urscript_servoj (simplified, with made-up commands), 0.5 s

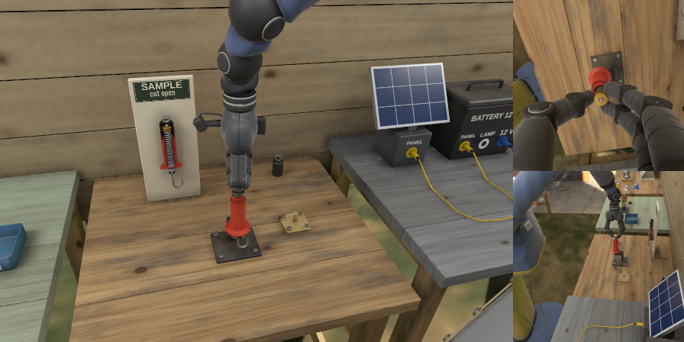R joints 135 6 -132 115 -40 27 -141, 641 57 213, 0 0 -100, 91 -42 0, 10, tips 0 -17 176, 15 17 179, -15 14 178. Torso joints 630. Base. Camera 60 318 678, 74 -38 -56, -44 -90 3
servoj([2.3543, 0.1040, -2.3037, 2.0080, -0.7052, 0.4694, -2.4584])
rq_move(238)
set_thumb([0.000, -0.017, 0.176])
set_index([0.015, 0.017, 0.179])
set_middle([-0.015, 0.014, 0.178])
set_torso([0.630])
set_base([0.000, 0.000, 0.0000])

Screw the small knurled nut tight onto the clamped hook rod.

servoj([2.2658, 0.1625, -2.1845, 1.9928, -0.8720, 0.4359, -1.5225])
rq_move(255)
set_thumb([0.000, -0.010, 0.173])
set_index([0.015, 0.008, 0.176])
set_middle([-0.015, 0.008, 0.176])
